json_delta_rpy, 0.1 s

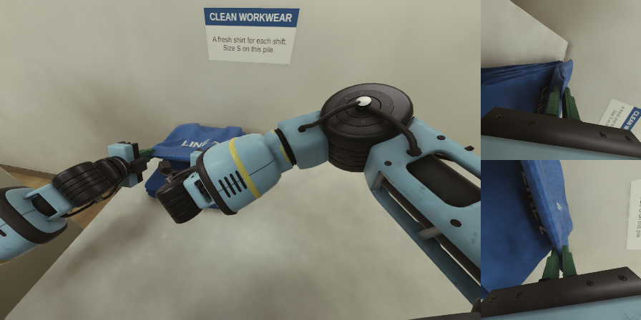R 588 29 137, 89 -25 -38, 37 -10 92, 7. L 642 235 132, 89 -24 -39, 38 -11 92, 7. Base. Head -6 43. Camera 207 -8 487, 73 -7 -68, -10 -99 0

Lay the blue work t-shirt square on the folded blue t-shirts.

{"right": {"position": {"x": -4.9, "y": 0.9, "z": -4.1}, "rotation": {"roll": 0.4, "pitch": 0.5, "yaw": 0.0}, "grip": 0.04}, "left": {"position": {"x": -4.4, "y": 1.0, "z": -4.1}, "rotation": {"roll": 0.3, "pitch": 0.5, "yaw": 0.0}, "grip": 0.05}}
